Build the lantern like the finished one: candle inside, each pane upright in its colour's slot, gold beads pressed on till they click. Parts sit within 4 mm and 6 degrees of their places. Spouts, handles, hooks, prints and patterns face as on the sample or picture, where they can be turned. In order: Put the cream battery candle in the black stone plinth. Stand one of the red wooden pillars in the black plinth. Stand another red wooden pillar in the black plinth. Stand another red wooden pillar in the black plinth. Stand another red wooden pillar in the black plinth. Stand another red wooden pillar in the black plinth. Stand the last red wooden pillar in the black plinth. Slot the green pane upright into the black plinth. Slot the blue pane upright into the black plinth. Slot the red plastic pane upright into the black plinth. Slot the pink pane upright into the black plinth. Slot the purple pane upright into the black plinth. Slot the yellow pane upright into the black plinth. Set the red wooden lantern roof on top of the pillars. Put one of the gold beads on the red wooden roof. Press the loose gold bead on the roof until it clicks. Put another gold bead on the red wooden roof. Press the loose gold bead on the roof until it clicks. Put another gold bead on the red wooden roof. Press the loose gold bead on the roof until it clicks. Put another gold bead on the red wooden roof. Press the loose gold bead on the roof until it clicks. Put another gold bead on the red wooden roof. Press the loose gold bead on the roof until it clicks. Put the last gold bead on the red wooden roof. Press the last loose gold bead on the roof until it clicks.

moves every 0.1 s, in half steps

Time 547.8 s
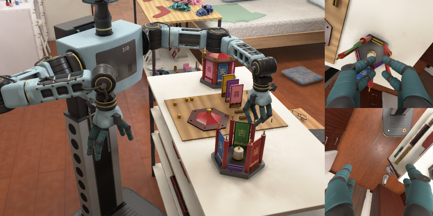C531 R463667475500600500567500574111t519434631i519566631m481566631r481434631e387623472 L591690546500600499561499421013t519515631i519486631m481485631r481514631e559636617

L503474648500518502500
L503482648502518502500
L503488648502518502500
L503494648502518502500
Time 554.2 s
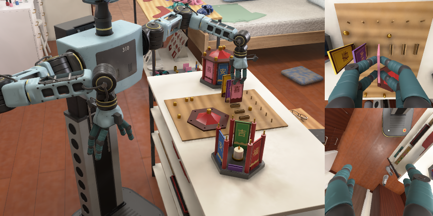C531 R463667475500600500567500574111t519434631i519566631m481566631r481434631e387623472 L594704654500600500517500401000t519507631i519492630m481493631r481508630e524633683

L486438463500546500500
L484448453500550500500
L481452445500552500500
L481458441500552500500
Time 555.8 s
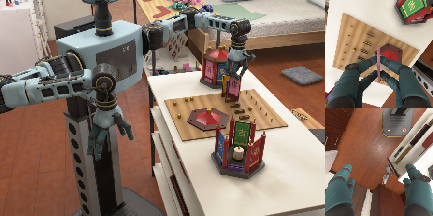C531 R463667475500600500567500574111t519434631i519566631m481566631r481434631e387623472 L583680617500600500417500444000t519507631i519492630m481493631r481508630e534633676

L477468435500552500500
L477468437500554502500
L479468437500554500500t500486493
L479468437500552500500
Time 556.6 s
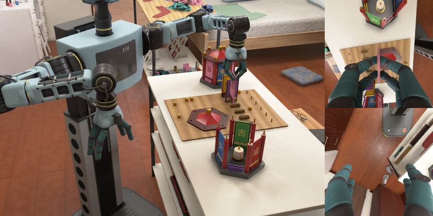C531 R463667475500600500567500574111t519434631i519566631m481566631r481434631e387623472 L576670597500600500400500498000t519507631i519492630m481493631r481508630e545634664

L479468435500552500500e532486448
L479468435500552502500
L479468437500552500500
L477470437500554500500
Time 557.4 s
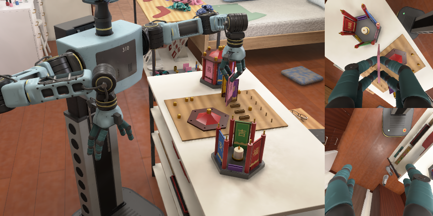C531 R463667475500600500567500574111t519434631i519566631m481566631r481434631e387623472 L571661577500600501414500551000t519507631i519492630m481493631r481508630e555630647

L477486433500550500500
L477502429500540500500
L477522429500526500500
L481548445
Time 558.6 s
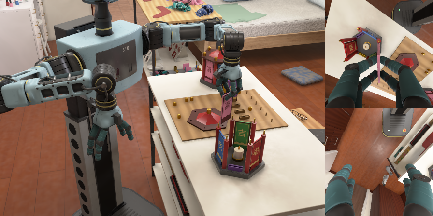C531 R463667475500600500567500574111t519434631i519566631m481566631r481434631e387623472 L565673560500600500432500574000t519507631i519492630m481493631r481508630e558633634

hold
hold
hold
hold
L498500504
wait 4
L498500500
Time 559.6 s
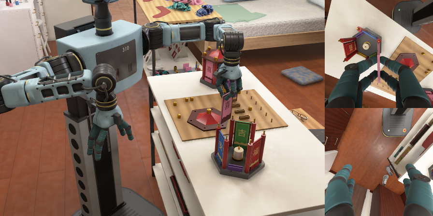C531 R463667475500600500567500574111t519434631i519566631m481566631r481434631e387623472 L565673560500600500432500574000t519507631i519492630m481493631r481508630e558633635

L498504500498504498500
L498508500
L498510502
L498510502
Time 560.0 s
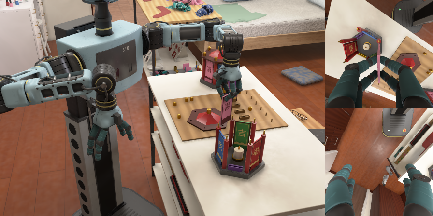C531 R463667475500600500567500574111t519434631i519566631m481566631r481434631e387623472 L565674560501600500434501575000t519507631i519492630m481493631r481508630e558634635

L498510502t500487494i500521489m500522487r500480489
L498510502
L498512502
L498510502
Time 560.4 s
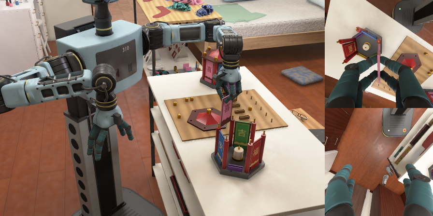C531 R463667475500600500567500574111t519434631i519566631m481566631r481434631e387623472 L565676560501600500434501575000t519507631i519492630m481493631r481508630e558634635

hold
hold
hold
hold
L498520502
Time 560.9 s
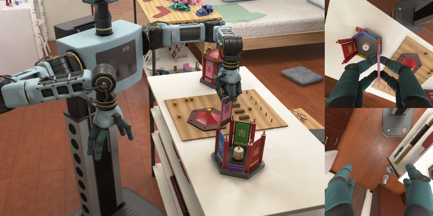C531 R463667475500600500567500574111t519434631i519566631m481566631r481434631e387623472 L565677560501600500434501575000t519507631i519492630m481493631r481508630e558635635

L498544502
L498574502
L500596502e498524506
L498604502500502500500
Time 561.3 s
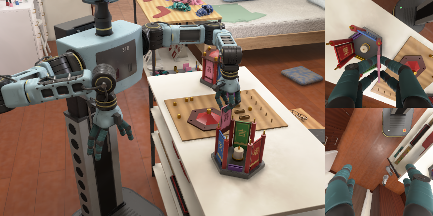C531 R463667475500600500567500574111t519434631i519566631m481566631r481434631e387623472 L565689560500600500434500575000t519507631i519492630m481493631r481508630e558638636

L498598502
L498578502
L498558502
L498538502
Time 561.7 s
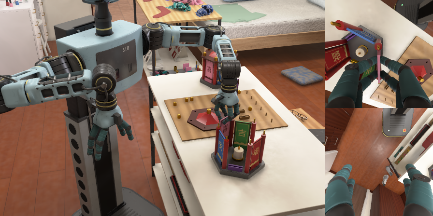C531 R463667475500600500567500574111t519434631i519566631m481566631r481434631e387623472 L565701560500600500434500575000t519507631i519492630m481493631r481508630e558641636

L498522502
L498512502
hold
hold
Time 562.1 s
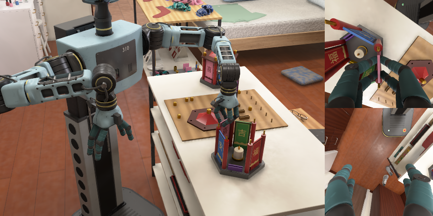C531 R463667475500600500567500574111t519434631i519566631m481566631r481434631e387623472 L565703560501600500434501575000t519507631i519492630m481493631r481508630e558642636

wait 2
L498500502
L500504502
L500508500
L500512500
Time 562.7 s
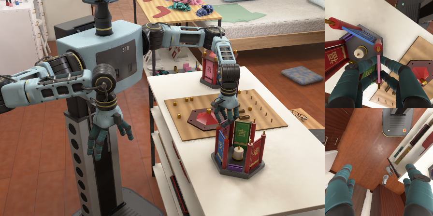C531 R463667475500600500567500574111t519434631i519566631m481566631r481434631e387623472 L565704560501600500434501575000t519507631i519492630m481493631r481508630e558642636

L498512500
L498514502
L498514502
L498514502
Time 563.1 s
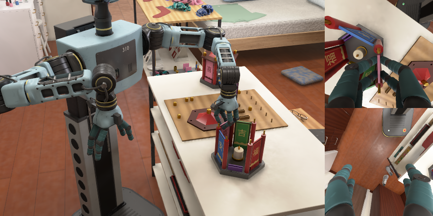C531 R463667475500600500567500574111t519434631i519566631m481566631r481434631e387623472 L565707560501600500434501575000t519507631i519492630m481493631r481508630e558643636

L498514502
L498514502
L498514502
L498510502
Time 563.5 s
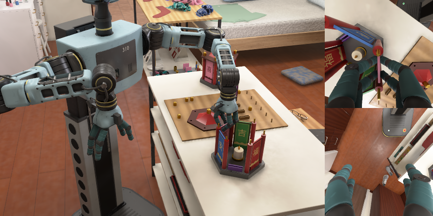C531 R463667475500600500567500574111t519434631i519566631m481566631r481434631e387623472 L565709560501600500434501575000t519507631i519492630m481493631r481508630e557644636

hold
L498498502
hold
hold
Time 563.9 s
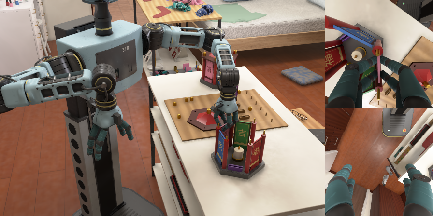C531 R463667475500600500567500574111t519434631i519566631m481566631r481434631e387623472 L565709560501600500434501575000t519507631i519492630m481493631r481508630e557644636

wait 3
Lt500492497i500513494m500514493r500487494
Lt500499499i500502499m500502499r500498499
Lt500502500i500498500m500498500r500502500
Lt500504500i500496500m500496500r500504500
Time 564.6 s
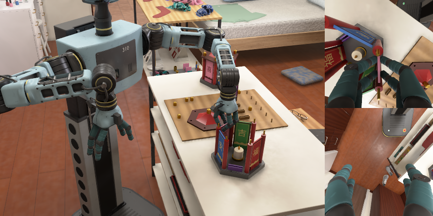C531 R463667475500600500567500574111t519434631i519566631m481566631r481434631e387623472 L565709560501600500434501575003t519509631i519490631m481491631r481510631e557644636

Lt500504500i500496500m500496500r500504500
hold
Lt500503500m500496500
hold
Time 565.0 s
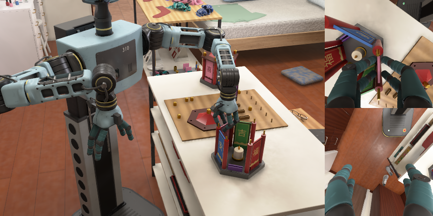C531 R463667475500600500567500574111t519434631i519566631m481566631r481434631e387623472 L565709560501600500434501575010t519513631i519487631m481487631r481513631e557644636

Li500499500r500501500
Lt500501500i500499500
L500490500
L500468500
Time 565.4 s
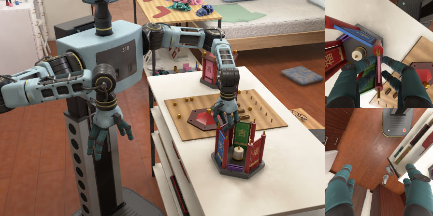C531 R463667475500600500567500574111t519434631i519566631m481566631r481434631e387623472 L565708560501600500434501575012t519514631i519486631m481485631r481514631e557644636

L500444502500496500500
L498430508500486500500
L501430518500476500500
L506440534500464500500
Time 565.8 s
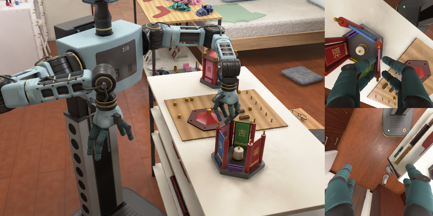C531 R463667475500600500567500574111t519434631i519566631m481566631r481434631e387623472 L565698561501600499428501570012t519514631i519486631m481485631r481514631e558641637

L510454550500456500500
L513468559500450500500
L515478567502448500500
L517488571502448500500
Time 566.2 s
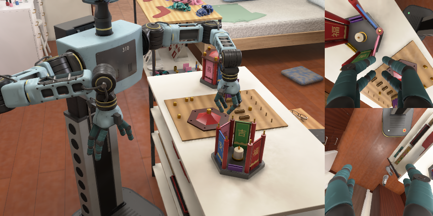C531 R463667475500600500567500574111t519434631i519566631m481566631r481434631e387623472 L568693570501600500412501548012t519514631i519486631m481485631r481514631e555639645

L515492571500450500500
L515498571500450500500
L515500571500450500500
L515502573500448500500
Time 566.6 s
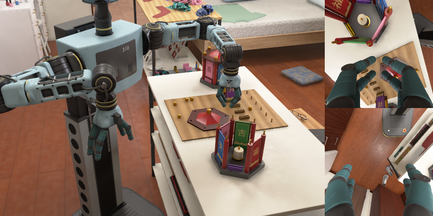C531 R463667475500600500567500574111t519434631i519566631m481566631r481434631e387623472 L571693581501600500403501522012t519514631i519486631m481485631r481514631e551638655

L515504573502448500500
L515504573502448502500
L515504573502448502500
L517504571500450500500
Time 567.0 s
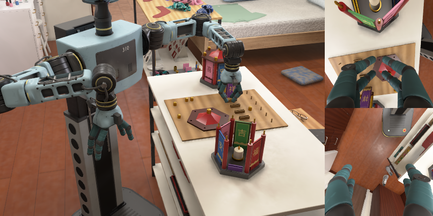C531 R463667475500600500567500574111t519434631i519566631m481566631r481434631e387623472 L573693593500600500400500494012t519514631i519486631m481485631r481514631e546636663

L517504571500450500500
L515504571500450500500
L515506573500448500500
L515506573500448500500
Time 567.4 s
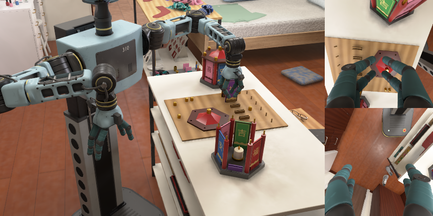C531 R463667475500600500567500574111t519434631i519566631m481566631r481434631e387623472 L576694604500600500406500466012t519514631i519486631m481485631r481514631e540635671

L515504571500448500500
L515504571502450500500
L515504571502450500500
L515506571502450500500e465494530
